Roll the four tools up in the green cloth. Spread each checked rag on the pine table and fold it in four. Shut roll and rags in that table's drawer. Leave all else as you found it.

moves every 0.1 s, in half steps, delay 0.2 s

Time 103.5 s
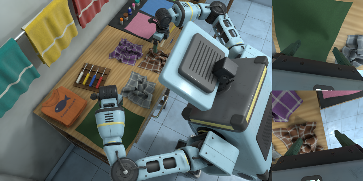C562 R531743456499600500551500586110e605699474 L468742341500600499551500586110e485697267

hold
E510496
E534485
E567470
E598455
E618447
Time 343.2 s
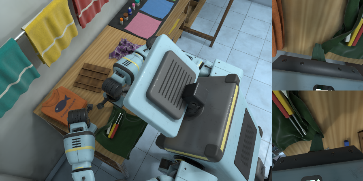C562 R467752356500600500417500556000e518702413 L435753320500600500587500451000e457703248

R478500514 L480500513
R481500511501498502500 L483502510
R486502508 L488500508
R492498506500498500500 L492498506
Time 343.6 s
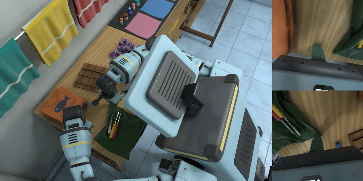C562 R461752360500600500416500555000e517701412 L430753323500600500587500451000e457704252

R496488502500496500500 L496488502
R500476500500496500500 L500476500e502482504
R500462500500496500500 L502460499e503472503
R500452500498496501500 L503454501
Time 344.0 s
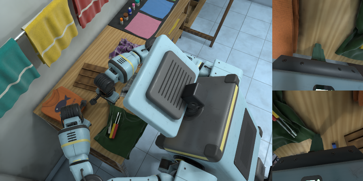C562 R460749361500600500415500552000e517700411 L428751324500600500587500451000e457702253

R500458500500496500500 L501460502
R498470501500496500500 L501470502
R499484498 L501484502
hold
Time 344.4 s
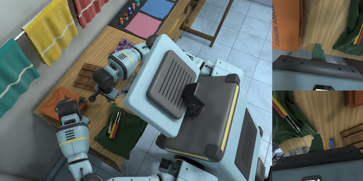C562 R460741361500600500413500550000e518696410 L428743324500600500587500451000e457698254

hold
hold
R502502499501490502510 L508500494501500502510
R504502498502482504500 L520502487502500504500
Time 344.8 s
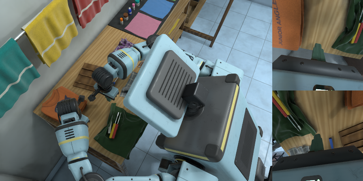C562 R460740361500600500413500549000e518696410 L429741325500600500587500451000e457697254

R507502497502480505500 L534502478504500505500
R511504495502480505504 L547504473504500505506
R514506496502480505500 L555506467502500504500
R513506494502480505504 L559506465502500504505e510498448
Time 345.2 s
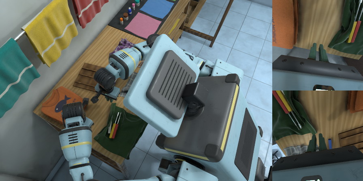C562 R462741360496600501406495535014e519696412 L437742319496600502587505451016e458698246

R513508494500480504500e505500511 L557508466502500504500e513500450
R513508494500480504505 L552508468502500504505e511502456
R509508496502480505500 L539508478503500503500
R505514498502482505500 L527512486503500503500
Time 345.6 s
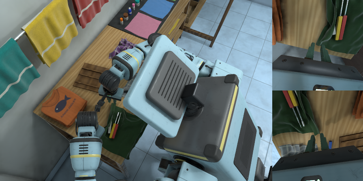C562 R465742359491600501402491520023e520696415 L449744312492600504587509451026e461698235

R502518499501490502500 L512516492
R500524500500496500500 L503522497
R500530500 L498530501
R500532500 L498534501
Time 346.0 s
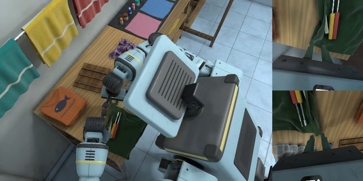C562 R465746359490599502401489513023e520699416 L451747311491599506587511451026e461700232

R500528500 L500530500
R500520500500500500497 L500522500500500500497
R502512499 L502512499
R503506501500500500497 L502504499500500500497
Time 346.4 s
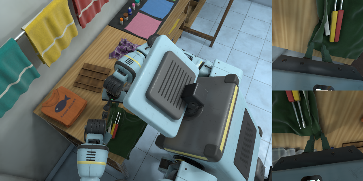C562 R465752359490599502401489513020e520702416 L451753311491599505587510451023e461703231

R504502500 L504502498
R506500499500500500497 L505502498500500500497
R506502499 L506502495
R506502499500500500497 L506502495500500500497
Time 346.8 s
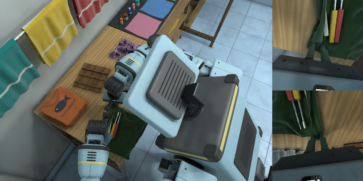C562 R466752359489599502401489513014e520703417 L452754311491599506587510451017e461704231

R506502499 L505502498
R506502499500500500497 L505502498500500500497
hold
R502500499500500500497 L504502498500500500497
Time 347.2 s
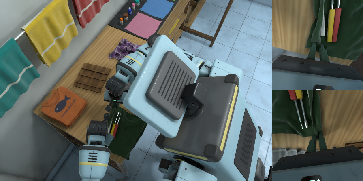C562 R467753358489599502401489513006e521703418 L453754310491599506587511451011e461704230

hold
L500500500500500500497
hold
hold
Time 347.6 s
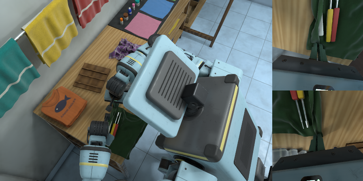C562 R468753358489599501401489513002e521703418 L454754310491599506587511451002e462704230

R500500500500500500507
R500498500499504498500 L498498501499500498500
R498494501500508496500 L496492502498500496507
R496486502499512494500 L493482503496500495500e498486510
R496478500499512492500 L491472504495500494500e498478514
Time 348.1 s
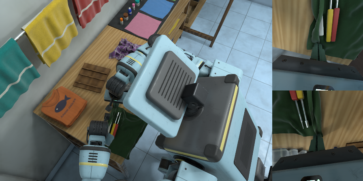C562 R467752358491600502402491516003e520702417 L453753310492600505587509451002e461704230

R496472502497512493500 L489468505495500494500
R495472502498512495500 L487468506498500495500
R495476502499514494500 L489470505498500495500
R496482500499514494500e498484490 L491478504498500495500
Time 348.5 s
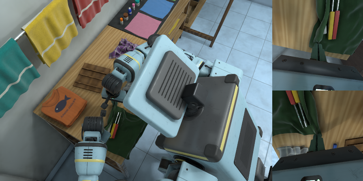C562 R466746359496600500403496525003e520700415 L451747311497600502587504451002e461700234

R499488498499508494500 L495488502496500495500
R500496500499504498500 L498494501
L500498500500500500500
R500500500500500500500
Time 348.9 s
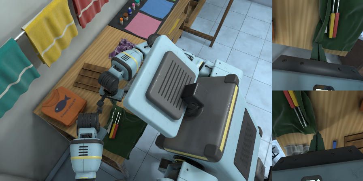C562 R466744359500600500405500532003e519698414 L450743311500600499587500451002e460698236

R500500500
hold
hold
R499500503500504500500 L496500502
R495498504500506500500 L490500502
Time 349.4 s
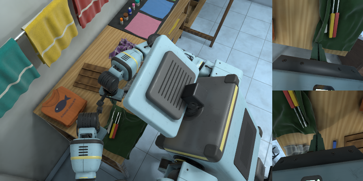C562 R466744359500600500405500532003e519698414 L450743311500600500587500451002e460698236

R492498506500506500500 L483500505
R488498508500506500500 L477498508
R487496510500506500500 L474496510
R485496511500506500500 L469498509
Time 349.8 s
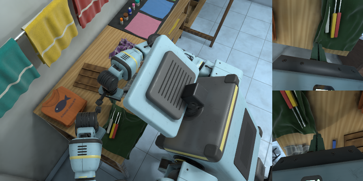C562 R464743360500600500407500536003e519698413 L446743313500600500587500451002e460699238

R483496512500506500500 L467498510
R483496512500506500500 L468498512
R483498512500508500500 L470498511
R484500509500506500500 L472500510e498492516
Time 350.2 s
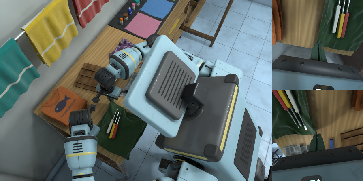C562 R461743362500600500408500540003e518698413 L440743314500600500587500451002e459699241

R484500509500504500500 L474500510
R484502509501504502500 L476502511
R485506511 L478506510
R483506512500502500500 L476506511
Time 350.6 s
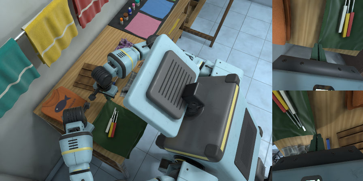C562 R457743365500600500410500544003e518697411 L434743317500600500587500451002e458698245

R483506512500502500500 L476508511
R482508513 L476510511
R481510511500502500500 L476510511
R483510510500504500500 L476512511
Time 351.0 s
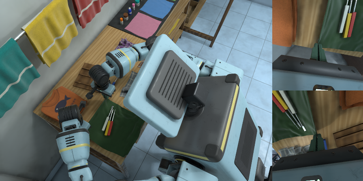C562 R453744367500600500411500545003e517699410 L428744320500600500587500451002e458699249

R483508512 L478512510
R483508512502502499500 L480512509
R485510511502502499500 L482510508
R488510508500502500500 L482510508
